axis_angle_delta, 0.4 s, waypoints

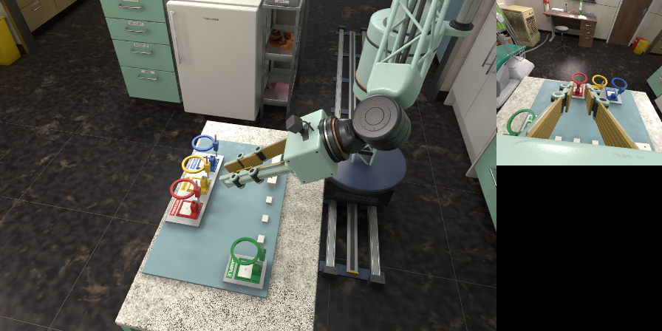R 969 -490 203, 1 -82 -57, -100 -1 0, 30. Base. Camera 1478 -346 788, -67 -14 -73, -21 98 0

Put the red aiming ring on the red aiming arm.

position: 0.0 2.1 1.3; rotation: 0.22 0.61 -0.76 0.5
base: 0.0 0.0 0.0
